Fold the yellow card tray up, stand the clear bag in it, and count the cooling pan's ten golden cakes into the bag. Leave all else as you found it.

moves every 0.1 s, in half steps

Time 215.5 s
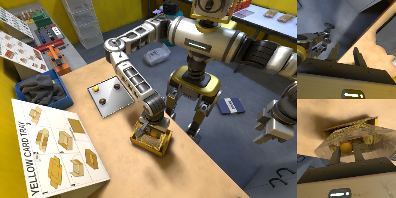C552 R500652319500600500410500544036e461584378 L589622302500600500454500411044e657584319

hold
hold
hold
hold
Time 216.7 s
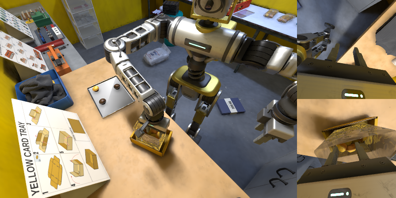C552 R500651319500600500410500544052e461584378 L589622302500600500454500411044e657584319

R492428503
R487406507
R479404517
R457426537e467456544
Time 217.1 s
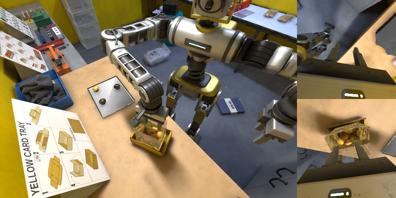C552 R497632321500600500410500544052e459574382 L589622302500600500454500411044e657584319

R434458558
R421488569
R419508571502498500500
R421520571502494500500
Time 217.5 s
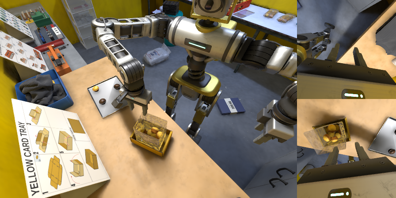C552 R481628335500600500410500543052e447572398 L589622302500600500454501411044e657584319

R421526571500492500500
R421528571500494500500
R421528571502494500500
R421530571502492500500
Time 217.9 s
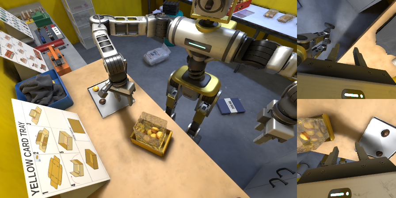C552 R464634351500600500408500539052e439577419 L589622302500600501454501411044e657584319

R421530571500492500500e486514589
R421528571500494500500
R421526571500494500500
R421528571502492500500
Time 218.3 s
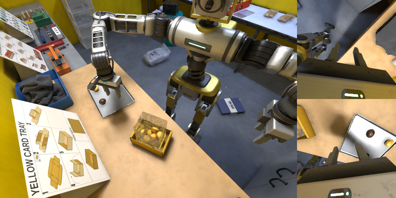C552 R447640367500600499406501533052e437580439 L589622302500600500454500411044e657584319

R421530569502492500500
R421530569500494502500
R421528571500494502500
R421528571500492500500
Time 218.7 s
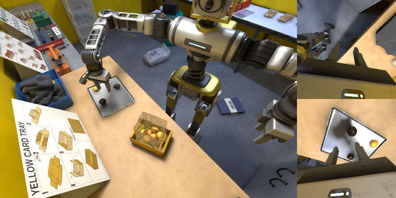C552 R430647383500600500404500528052e440584454 L589622302500600500454500411044e657584319

R421528569500492500500
R421528569500492500500
R425532567502494500500
R442544552502496502500
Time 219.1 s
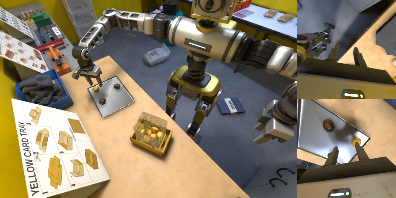C552 R413653398501600500403501523052e443586462 L589622302500600500454500411044e657584319

R462550535500498502500
R481532517
hold
R500500498
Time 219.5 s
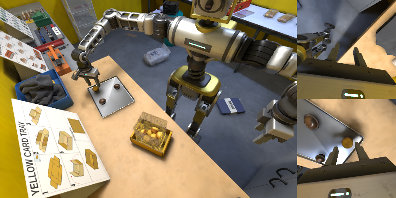C552 R407660403500600500402500522052e443588463 L589622302500600500454500411044e657584319

hold
hold
R500500500
hold
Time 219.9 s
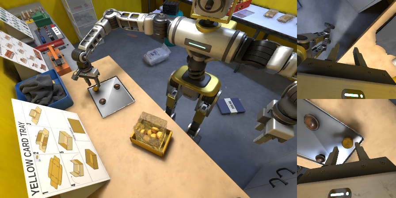C552 R407660403500600500402500522052e443588463 L589622302500600500454500411044e657584319

hold
hold
hold
hold
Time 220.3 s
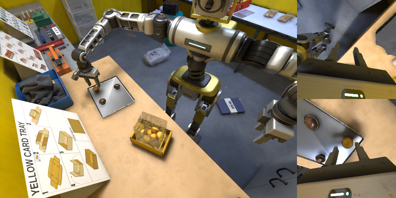C552 R407660403500600500402500522052e443588463 L589622302500600500454500411044e657584319

hold
hold
hold
R500538504
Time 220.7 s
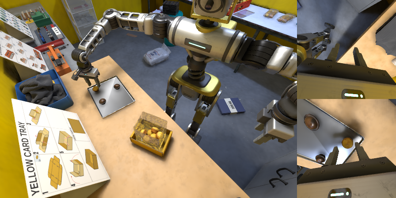C552 R407660403500600500402500522052e443588463 L589622302500600500454500411044e657584319

R500570506e495504486
R500552504
hold
hold
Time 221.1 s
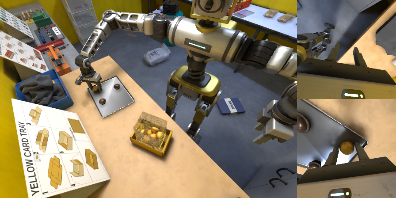C552 R407670404500600500402500522052e442588461 L589622302500600500454500411044e657584319

hold
hold
hold
hold
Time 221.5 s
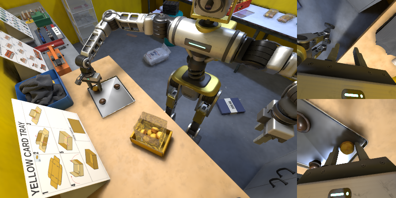C552 R407670404500600500402500522052e442588461 L589622302500600500454500411044e657584319

R500500500500500500484
R500502500
hold
hold
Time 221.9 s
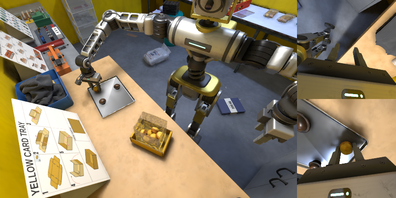C552 R407670404500600500402500522036e442588461 L589622302500600500454500411044e657584319

hold
R500498500
R500490500
R500464500
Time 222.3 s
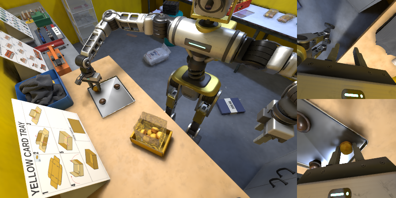C552 R407669404500600500402500522036e442588461 L589622302500600500454500411044e657584319

R502436498
R511416491
R519412483
R515444487
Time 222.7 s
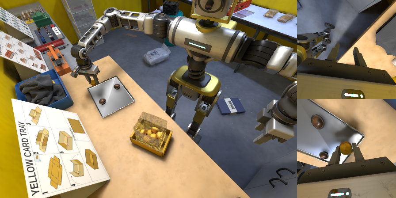C552 R410652402500600500402500522036e444586465 L589622302500600500454500411044e657584319

R506482494
hold
hold
hold
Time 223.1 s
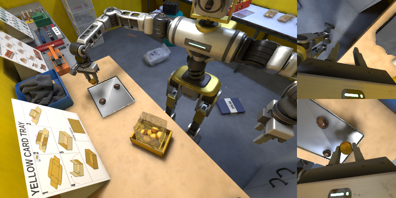C552 R410650401500600500402500522036e444586465 L589622302500600500454501411044e657584319

hold
hold
hold
hold
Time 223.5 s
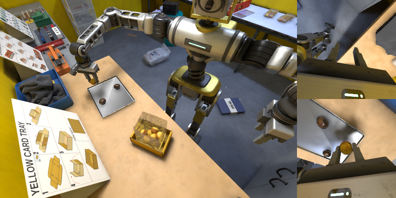C552 R410650401500600500402500522036e444586464 L589622302500600500454500411044e657584319

hold
hold
hold
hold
